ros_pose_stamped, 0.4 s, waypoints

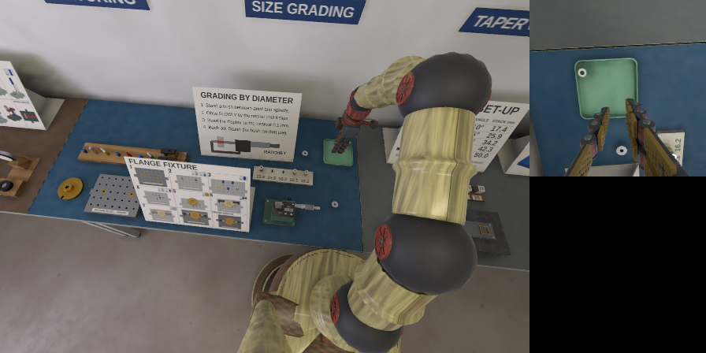R 628 54 92, -1 1 -100, -99 -16 1, 26. Camera 37 209 941, 40 11 -91, 27 -96 0
pose: {position: {x: 0.6277, y: 0.0540, z: 0.0917}, orientation: {x: -0.761, y: 0.649, z: 0.009, w: 0.000}}
gripper: {position: 0.0263}

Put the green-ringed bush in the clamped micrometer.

pose: {position: {x: 0.6991, y: -0.0005, z: 0.0870}, orientation: {x: -0.761, y: 0.649, z: 0.005, w: 0.001}}
